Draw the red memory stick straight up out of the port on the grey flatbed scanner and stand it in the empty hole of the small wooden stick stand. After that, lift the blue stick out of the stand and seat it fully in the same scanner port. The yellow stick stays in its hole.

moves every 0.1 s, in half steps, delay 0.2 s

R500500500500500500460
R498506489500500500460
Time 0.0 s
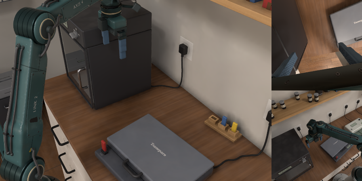C537 R480631481500600500553500415110

R496516473500500500460
R494530450500498498500
R491546430503496496460
R488556413503494494460
R488564403503494494475
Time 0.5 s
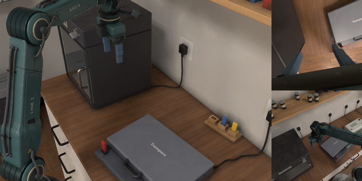C537 R479635474501600500554500416067

R486568400503492494500
R488572403505492495500
R488576405505492493500
R487578407505492493500
R489584411503492492500
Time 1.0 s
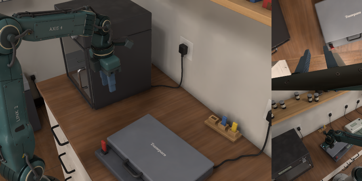C537 R476652451505600504559500419035

R489590419503492494500
R491594434503494494500
R494594452503496496500
R497584471
R498564488500498498500
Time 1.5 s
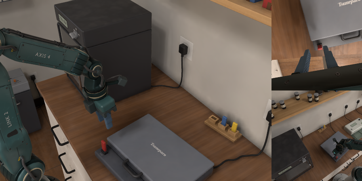C537 R474674431510599509564500423035

R499538496
R500516500
hold
hold
R500500500
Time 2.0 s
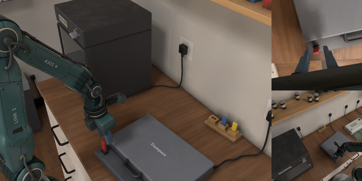C537 R473685429511599509565500424035

R498502500
R490506500500500502500
R484514499
R488526498498500502500
R494536499498498502500
R498536500
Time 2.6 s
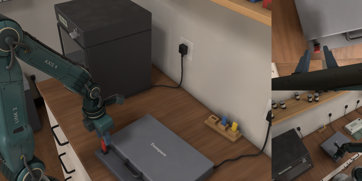C537 R471687429510599509565500424035

R500528500500500502500
R500514500
hold
hold
R500500500500500500466
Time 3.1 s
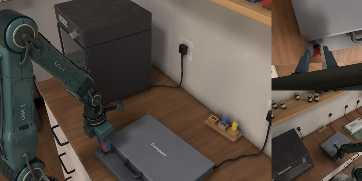C537 R471694429509599508565500424035

hold
hold
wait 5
R500488500
R500474500
R500456500
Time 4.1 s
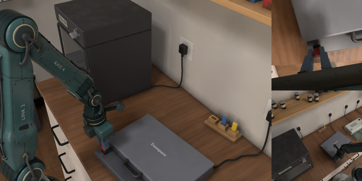C537 R471694429509599508565500424017

R506444503
R529434511
R555434521
R580450532
R597472540
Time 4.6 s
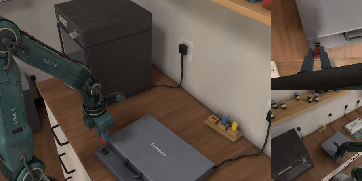C537 R473683429509599508565500424017

R604490544
R608498544
R608500544
R608502544
R606500544
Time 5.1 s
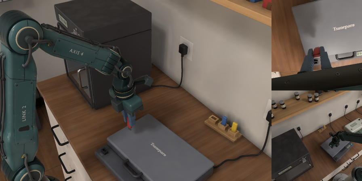C537 R496676439508599508565500424017

R608500544
R608500544
R608500544
R608500544
R606500544
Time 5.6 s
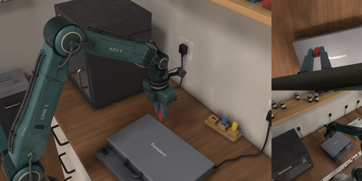C537 R523676450509599508565500424017

R606500544
R603500541
R593502538
R582504534
R574504531
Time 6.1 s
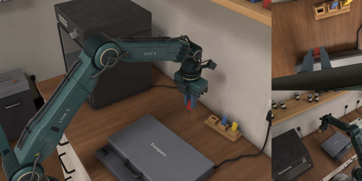C537 R549676460508599507565500424017

R562508527
R551512523
R545516520
R540518517502500498500
R531526511
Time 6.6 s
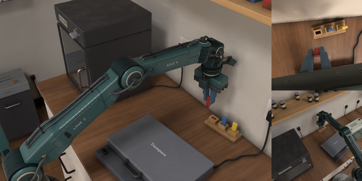C537 R566678467509599508565500424017

R519528507503500496500
R510520504
hold
R502500500
hold
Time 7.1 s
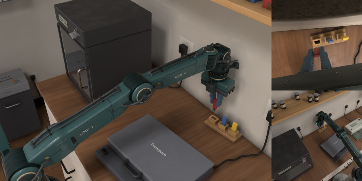C537 R573683470510599509565500424017

hold
R500500500
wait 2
R502516502
R504532503
R505546505
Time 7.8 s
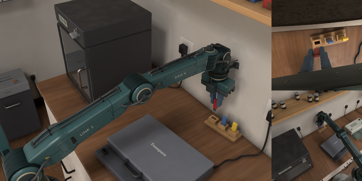C537 R573683470511599509565500424017

R505548505
R504542503500500502500
R502528500
R500522500
R500520500
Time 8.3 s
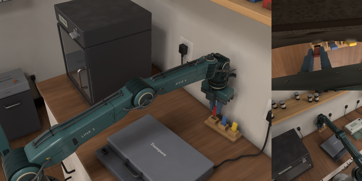C537 R574694471510599509565500424017

R500520500
R500516500
R500510500
hold
hold
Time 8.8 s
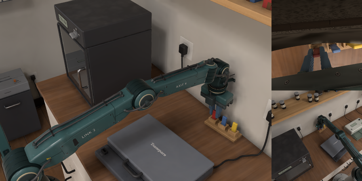C537 R574698471510599509565501424017

hold
R500500500500500502513
hold
hold
hold
hold
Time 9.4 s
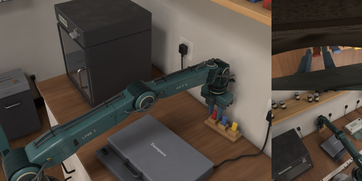C537 R574698471509599509565501424030

hold
R500486500
R500470500500500498500
R505450495503500496500
R510442488503498494500
R525456470503500494500
R535480459503500494500
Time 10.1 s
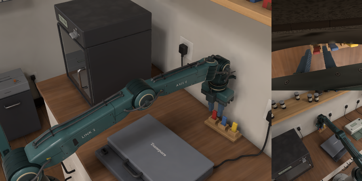C537 R574693471510599509565501424030

R533502461
R523510473502500498500
R512510488
hold
hold
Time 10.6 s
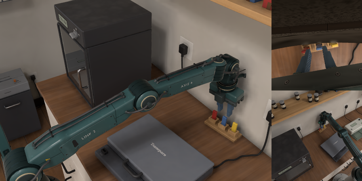C537 R580689463513598512565500424030

hold
R500512500
R500522500
R500534500498500502500
R500538500
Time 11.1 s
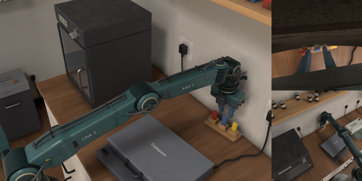C537 R581690462514598512565500424030

R500536500498500502500
R500526500
R500516500
hold
hold
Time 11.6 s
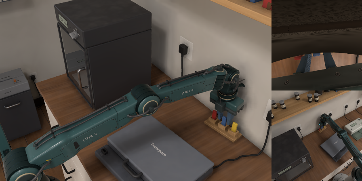C537 R581698462513599511565500424030

R500498500500500502470
hold
R500500498500500500500
hold
R500500500
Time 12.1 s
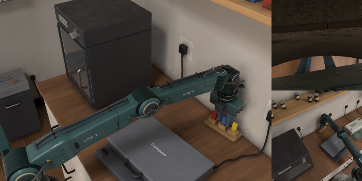C537 R581698462512599510565500424019

hold
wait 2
R500488500
R500474500
R500456500502500498500
R498444498
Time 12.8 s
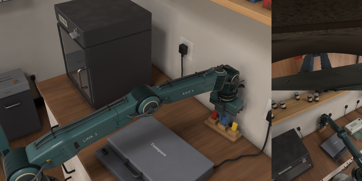C537 R581698462512599511565500424017

R487424496
R477416494498500502500
R467434490
R464466488
R460482487
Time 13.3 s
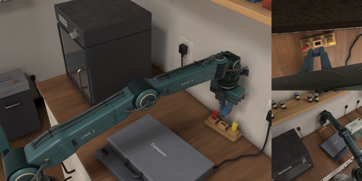C537 R579682462513599511565500424017

R460486487
R460486487
R450490486
R434496481
R419498476
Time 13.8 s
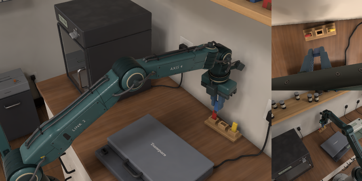C537 R570676459512599511565500424017

R406498470
R396498466
R390500465
R388502465
R388502465
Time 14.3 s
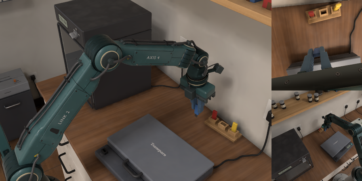C537 R550675453513599511565500424017

R390500465
R388500465
R390500465
R388500467
R390500465
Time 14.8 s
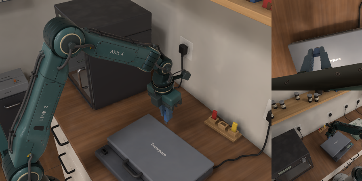C537 R522676444513599511565500424017

R392500466
R390502465
R388504467
R392508468
R402518469
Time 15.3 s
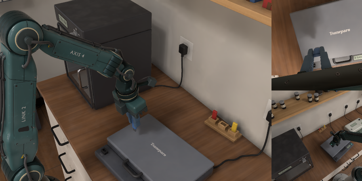C537 R495676436513599511565500424017

R415528474
R444536483
R469534491
R488522496
hold
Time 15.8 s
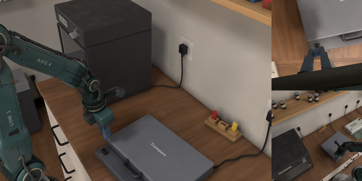C537 R472681429513599511565500424017

hold
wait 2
R502516500
R502532500500502500500
R502536500
R500530500500502502500
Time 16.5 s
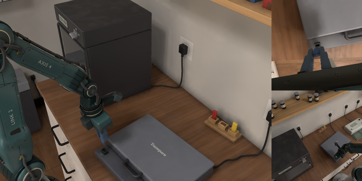C537 R471684429512599510565500424017

R500524500
R500522500498500502500
R500520500498498502500
R500518500
R502510500500500502500
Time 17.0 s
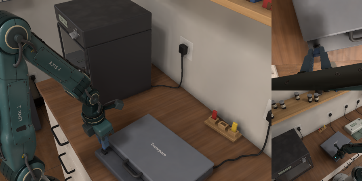C537 R471692429511599510564500423017

hold
hold
R500504500
hold
R500500500
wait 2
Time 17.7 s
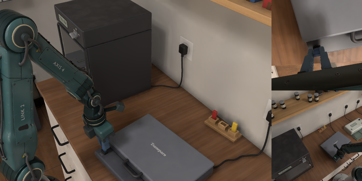C537 R471694429510599509565500424017

hold
R500500500500500500517
hold
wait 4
R500496500
R498484500
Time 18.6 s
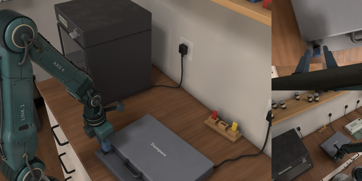C537 R471694429510599509565500424034

R498466498
R496444497
R495428495
R494424497
R495432495
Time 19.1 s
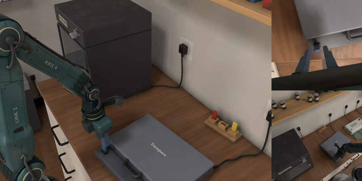C537 R471686428510599509565500424034

R496446497
R498464498
R500482500
hold
R500500500
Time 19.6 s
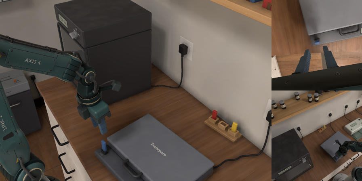C537 R470672427510599509565500424034

hold
hold
hold
hold
hold
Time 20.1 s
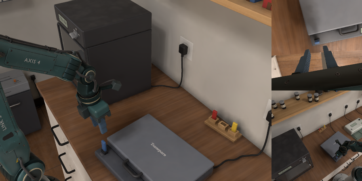C537 R470672427510599509565500424034

hold
hold
hold
hold
hold
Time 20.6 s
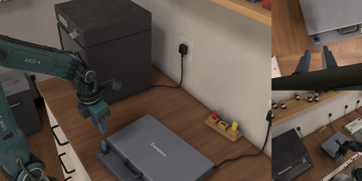C537 R470672427510599509565500424034

done
